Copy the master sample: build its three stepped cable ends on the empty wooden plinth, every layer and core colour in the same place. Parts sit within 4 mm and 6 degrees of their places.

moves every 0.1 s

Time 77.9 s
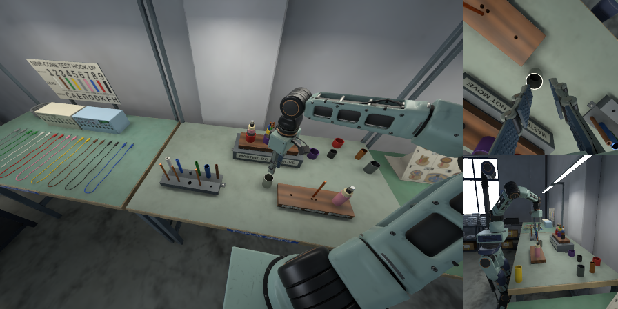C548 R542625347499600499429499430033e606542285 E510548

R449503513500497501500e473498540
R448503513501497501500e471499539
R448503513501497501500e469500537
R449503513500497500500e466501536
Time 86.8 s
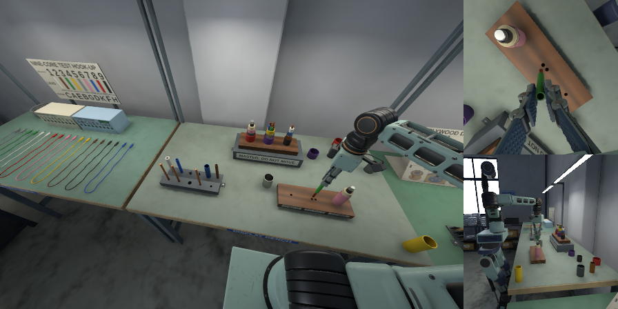C548 R594633333499600500441500419014e623560250 E510548

R499529500501500499500e504513501
R500522500e503510501
R500514500500500500514e502506501
R500507500e501503501
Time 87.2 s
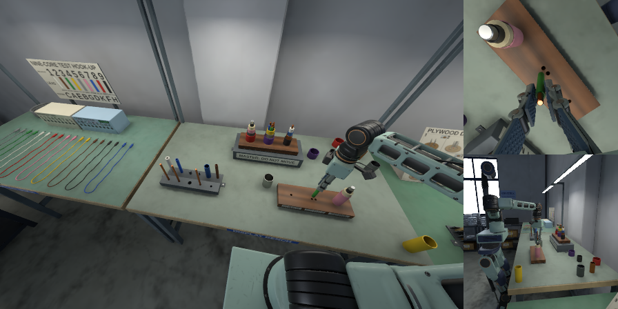C548 R594642334499600501441500419021e624564251 E510548

Re501502499
hold
hold
hold
R500486501
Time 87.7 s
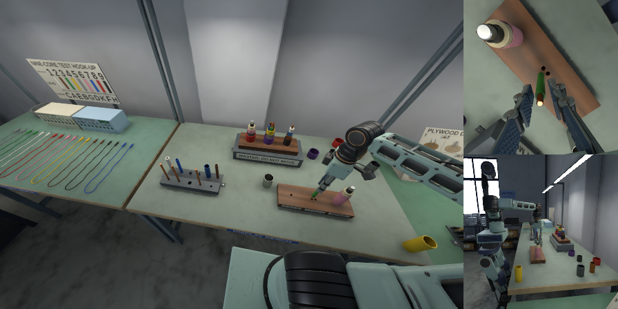C548 R594642334499600501441500419028e624565251 E510548

R499472501
R498463501e495484499
R494462501e495486501
R479470502500504500500
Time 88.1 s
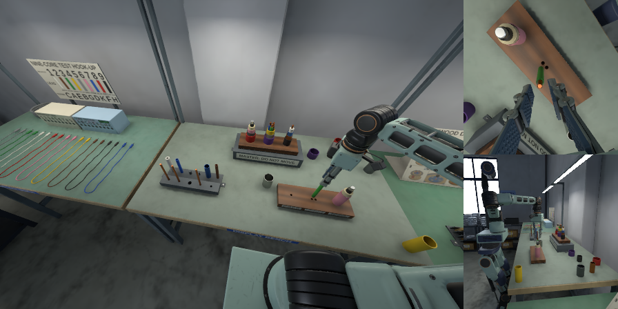C548 R594630334500600501441501419028e622558251 E510548

R461480504500507500500
R449489506500509500500e490480525
R448496506499510500500e490483529
R448498506499511501500e487482531
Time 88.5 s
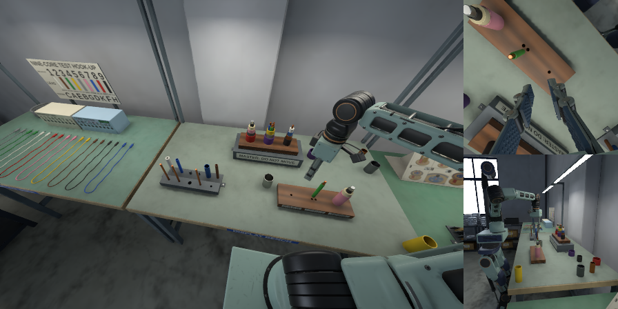C548 R573622336500600501431501427028e618549260 E510548

R447498505500511501500e484481531
R447498505500511501500e482481532
R448498505500511501500e479482532
R448498506500511501500e476483533
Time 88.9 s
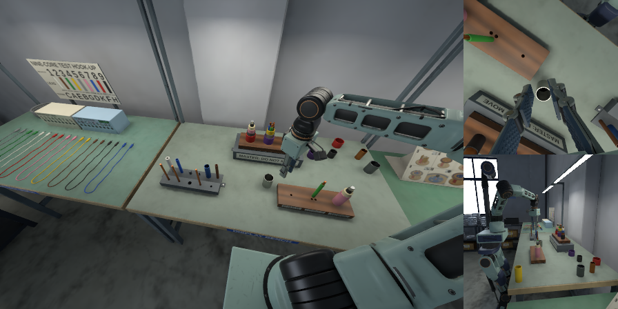C548 R551621339500600500420500440028e609540275 E510548

R447498506500511501500e473483533
R446498506500511502500e471484533
R447498505500511501500e469485531
R447497506501511501500e465486530
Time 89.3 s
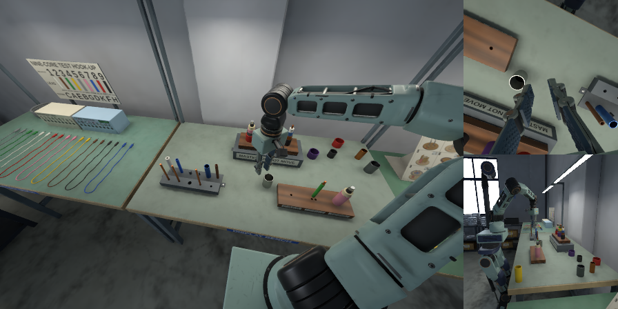C548 R527620341500600499411500454028e595533290 E510548

R447497506501511501500e464488528
R448498506500511501500e462490527
R447498506500511501500e460492526
R448498506501511501500e461494523
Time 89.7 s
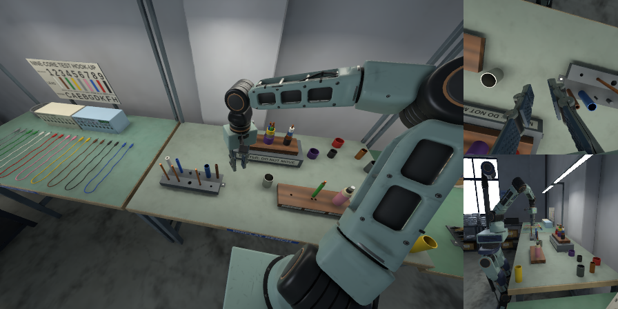C548 R507619344500600499405500468028e578528303 E510548

R448497505501511501500e460496522
R448497505500511501500e459499521
R448498506500511501500e458501519
R448498506501510501500e458503517
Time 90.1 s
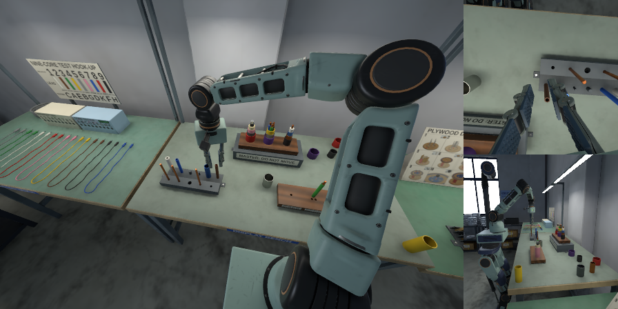C548 R481618347501600498401500487028e559527313 E510548

R451498505501509501500e460505515
R458498504501507501500e466506512
R469499504501504501500
R484499502
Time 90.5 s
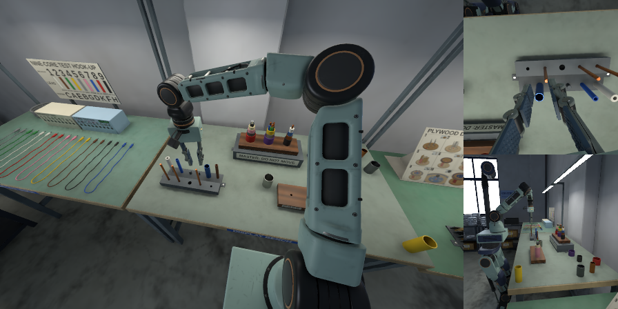C548 R463618349501600499400501498028e543530319 E510548

hold
hold
R500500500500500501500
R500502500
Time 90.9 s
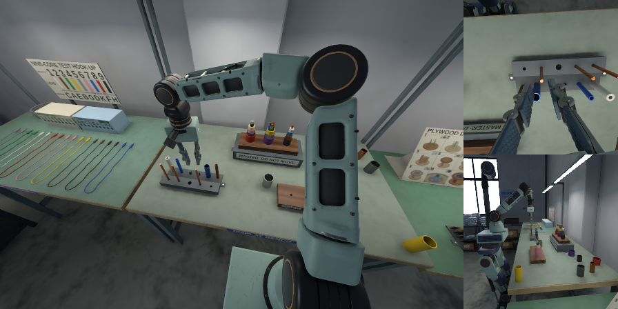C548 R462617349500600499400500498028e542530319 E510548

R500510500
R501520500
R500526501
R500527500e499511509
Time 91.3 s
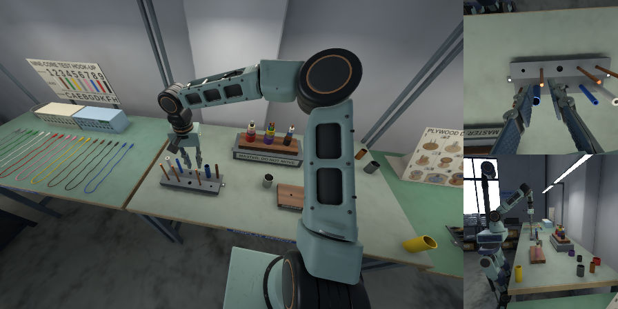C548 R462625349500600499400500498028e542532321 E510548

R500523500
R500518500
R500514500
R500511500
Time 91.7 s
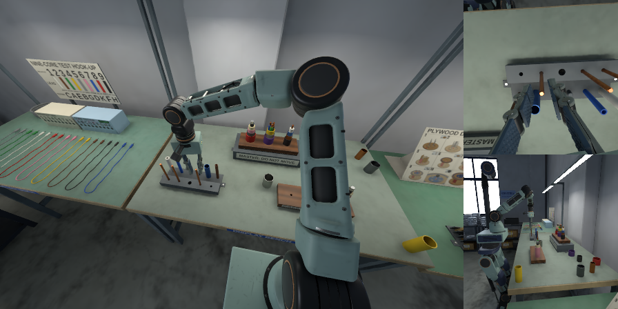C548 R462633349500600499400500498028e541536323 E510548

hold
hold
R500500500
hold
R500500500500500500472
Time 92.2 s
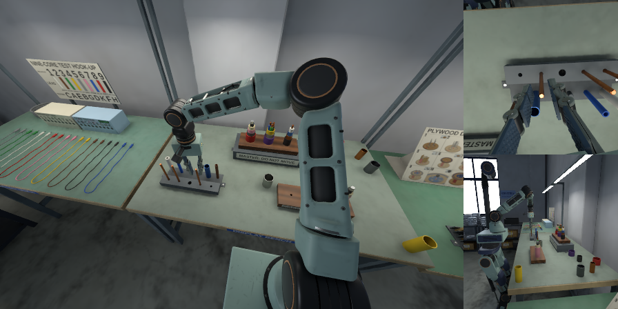C548 R462635349500600499400500498028e541536324 E510548

hold
hold
hold
hold
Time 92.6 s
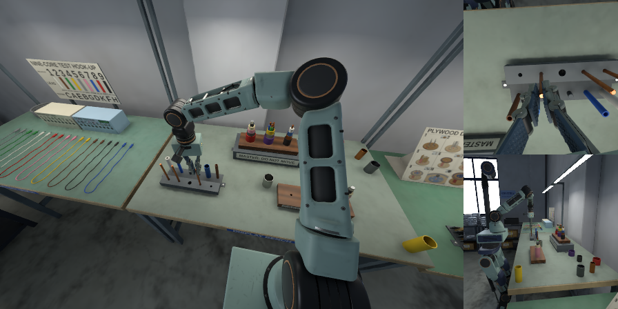C548 R462635349500600499400500498008e541536324 E510548

hold
R500498500
R501486500
R504473500e507490492
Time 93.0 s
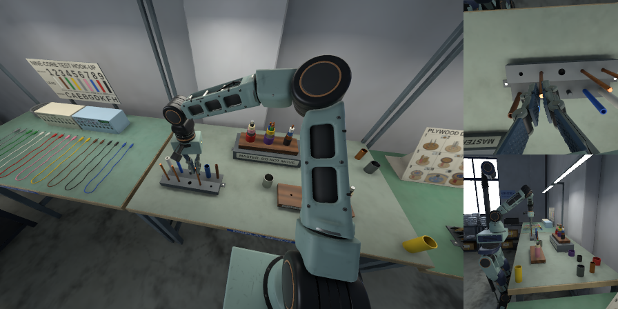C548 R462631349499600499400499498008e541535323 E510548

R517468498500502500500e518485486
R533470496500504500500e529480479
R545476494500507500500e537479474
R551483493499509499500e539481471
